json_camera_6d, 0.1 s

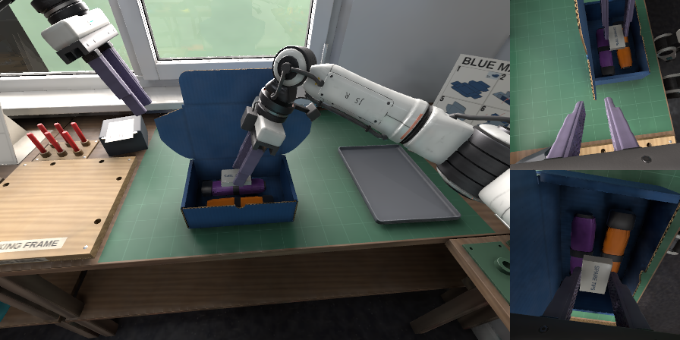R -37 6 532, -40 69 60, 8 68 -73, 44. L -244 -141 483, 36 67 65, 8 67 -73, 32. Base. Head -5 43. Camera 1230, 0 -73 -69
{"right": {"position": [-0.037, 0.006, 0.532], "rotation": [0.911, 0.243, 0.332, 0.084, 0.681, -0.728], "gripper": 0.044}, "left": {"position": [-0.244, -0.141, 0.483], "rotation": [0.930, -0.317, -0.189, 0.081, 0.675, -0.734], "gripper": 0.032}, "base": [0.000, 0.000, 0.000], "head": [-0.081, 0.758]}

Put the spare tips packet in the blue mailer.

{"right": {"position": [-0.045, 0.035, 0.559], "rotation": [0.910, 0.246, 0.334, 0.082, 0.683, -0.726], "gripper": 0.040}, "left": {"position": [-0.244, -0.141, 0.483], "rotation": [0.929, -0.317, -0.189, 0.081, 0.674, -0.734], "gripper": 0.032}, "base": [0.000, 0.000, 0.000], "head": [-0.082, 0.758]}
